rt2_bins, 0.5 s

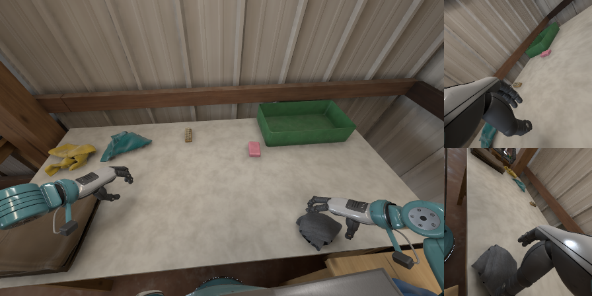R 260 -356 96, 0 0 -100, 79 61 0, 96, tips 15 -12 123, 22 105 124, 4 106 126. L 435 264 143, 21 -15 -97, -79 56 -26, 41, tips 15 -19 125, 21 -74 125, 4 -74 125. Base. Head -8 48. Camera 124 -11 632, 66 -9 -74, -14 -99 0

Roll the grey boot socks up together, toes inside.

0 125 130 123 128 128 117 0 128 128 128 128 128 128 128 128 128 128 128 128 128 128 128 148 128 128 128 128 128 128 128 128 128 128 128 128 128 128
